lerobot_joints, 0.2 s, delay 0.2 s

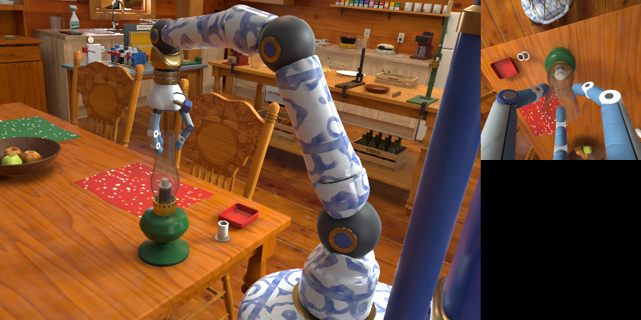R joints -3 22 -20 80 8 80 -52, 531 -94 308, 0 1 -100, 82 57 0, 41, tips 0 -29 146, 25 14 146, -25 15 146. Torso joints 498. Base. Camera -32 684 654, 39 -84 -37, -89 -45 8
{"j1.pos": -2.8, "j2.pos": 22.2, "j3.pos": -19.8, "j4.pos": 79.5, "j5.pos": 7.8, "j6.pos": 79.7, "j7.pos": -52.0, "grip.pos": 29, "thumb_x.pos": 0.0, "thumb_y.pos": -28.8, "thumb_z.pos": 145.9, "index_x.pos": 24.7, "index_y.pos": 14.4, "index_z.pos": 146.0, "middle_x.pos": -24.9, "middle_y.pos": 14.5, "middle_z.pos": 145.9, "t1.pos": 498.4, "forward.pos": 0.0, "left.pos": 0.0, "turn_left.pos": 0.0}

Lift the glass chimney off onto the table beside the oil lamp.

{"j1.pos": -1.6, "j2.pos": 22.3, "j3.pos": -19.6, "j4.pos": 68.1, "j5.pos": 7.6, "j6.pos": 90.9, "j7.pos": -51.5, "grip.pos": 19, "thumb_x.pos": 0.0, "thumb_y.pos": -14.1, "thumb_z.pos": 140.1, "index_x.pos": 5.5, "index_y.pos": 3.4, "index_z.pos": 137.2, "middle_x.pos": -6.6, "middle_y.pos": 3.7, "middle_z.pos": 137.1, "t1.pos": 498.5, "forward.pos": 0.2, "left.pos": -0.1, "turn_left.pos": 0.0}
